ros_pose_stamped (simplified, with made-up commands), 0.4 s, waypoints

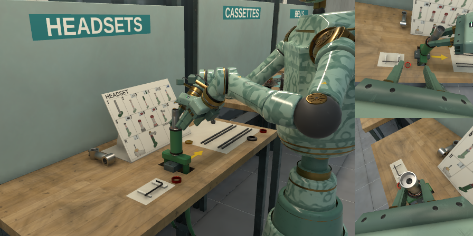R 531 82 978, 51 48 -72, 68 -73 0, 32. L 460 213 1024, 52 -39 -76, -61 -79 -1, 52. Base. Camera 355 1162 1349, 15 -94 -30, -99 -15 -1
right_pose: {position: {x: 0.5312, y: 0.0818, z: 0.9781}, orientation: {x: -0.862, y: -0.340, z: -0.350, w: 0.139}}
right_gripper: {position: 0.0321}
left_pose: {position: {x: 0.4603, y: 0.2133, z: 1.0243}, orientation: {x: 0.887, y: -0.304, z: 0.331, w: 0.106}}
left_gripper: {position: 0.0520}
base: {forward: 0.0000, left: 0.0000, turn_left: 0.000}

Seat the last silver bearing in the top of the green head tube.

right_pose: {position: {x: 0.5309, y: 0.0809, z: 0.9699}, orientation: {x: -0.868, y: -0.341, z: -0.335, w: 0.135}}
right_gripper: {position: 0.0520}
left_pose: {position: {x: 0.4620, y: 0.2140, z: 1.0237}, orientation: {x: 0.887, y: -0.304, z: 0.331, w: 0.107}}
